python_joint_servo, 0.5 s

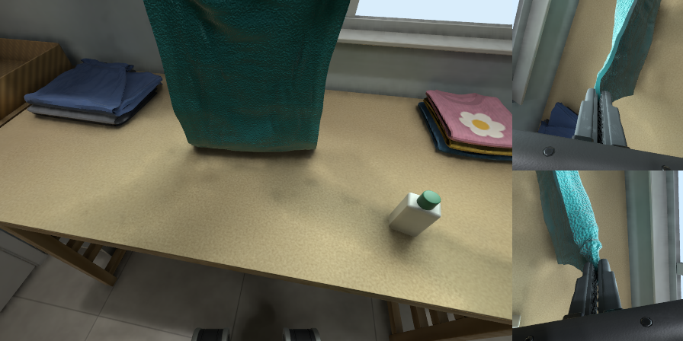R joints 131 38 -97 95 -73 77 -34, 490 -111 368, 48 25 -84, 87 -1 49, 4. L joints 124 43 -88 94 -76 84 -39, 493 141 369, 46 -26 -85, -87 2 -48, 3. Torso joints 342. Base. Head 0 50. Camera 117 0 410, 64 0 -77, 0 -100 0
right.servo_j([2.288, 0.671, -1.691, 1.656, -1.268, 1.351, -0.599])
right.gripper.move(0.004)
left.servo_j([2.170, 0.742, -1.534, 1.645, -1.329, 1.459, -0.680])
left.gripper.move(0.003)
torso.move(0.342)
base.move(0.000, 0.000, 0.000)
head.move(0.001, 0.873)

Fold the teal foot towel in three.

right.servo_j([2.273, 0.762, -1.725, 1.897, -1.181, 1.349, -0.452])
right.gripper.move(0.002)
left.servo_j([2.138, 0.857, -1.567, 1.892, -1.233, 1.464, -0.537])
